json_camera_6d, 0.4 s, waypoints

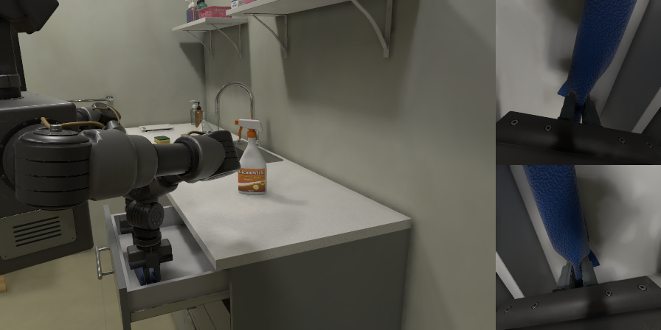R -258 328 1093, 3 96 27, 92 -13 37, 13. L -346 274 1298, 2 96 26, -92 12 -37, 13. Base. Camera 1392, -2 -96 -26
{"right": {"position": [-0.258, 0.328, 1.093], "rotation": [-0.392, -0.240, 0.888, 0.919, -0.135, 0.369], "gripper": 0.013}, "left": {"position": [-0.346, 0.274, 1.298], "rotation": [0.392, 0.234, -0.890, -0.920, 0.125, -0.372], "gripper": 0.013}, "base": [0.000, 0.000, 0.000]}

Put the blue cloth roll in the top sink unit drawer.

{"right": {"position": [-0.257, 0.330, 1.093], "rotation": [-0.392, -0.238, 0.889, 0.920, -0.118, 0.375], "gripper": 0.060}, "left": {"position": [-0.347, 0.275, 1.299], "rotation": [0.391, 0.235, -0.890, -0.920, 0.116, -0.374], "gripper": 0.060}, "base": [0.000, 0.000, 0.000]}
